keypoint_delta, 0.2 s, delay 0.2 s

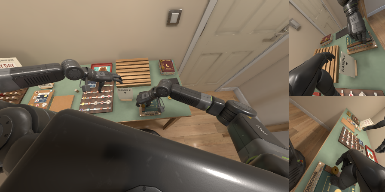R -6 590 241, 1 100 1, -100 1 0, 22, tips 15 22 124, 15 73 125, 6 44 72, -10 41 61, -21 39 57. L -206 504 330, 1 100 0, -87 1 -49, 96, tips 15 23 116, 22 -117 117, 4 -117 119, -13 -118 115, -28 -113 96. Base. Head 17 62. Camera 669, 0 88 47, 100 0 0

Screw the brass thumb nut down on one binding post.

R499500501482501527518501469t500499500i500500500m500500503r500500504l500500502 L500500500t500500500i500500500m500499499r500500500l500499499 B500500500
